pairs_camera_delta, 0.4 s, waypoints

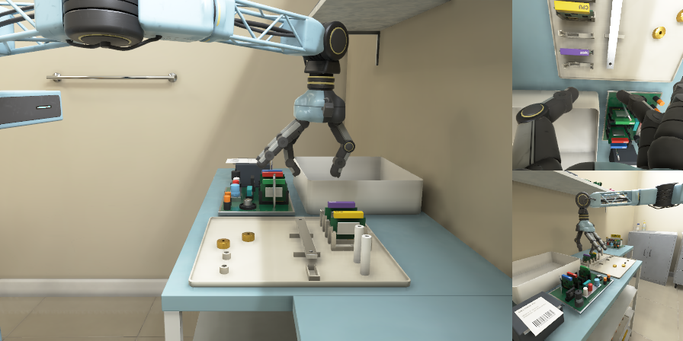R 136 -7 972, -3 98 20, -100 -3 -1, 68, tips 0 -46 176, 30 125 157, 0 44 178, -30 125 157. Camera 321, 0 -98 -20

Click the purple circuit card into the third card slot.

position x=+48 y=+38 z=-60 rotation rx=-0.2 ry=+0.2 rz=-0.4 grip=+1 thumb thumb_x=+0 thumb_y=-1 thumb_z=+0 index index_x=+0 index_y=+0 index_z=+0 middle middle_x=+0 middle_y=+0 middle_z=+0 ring ring_x=+0 ring_y=+1 ring_z=-1
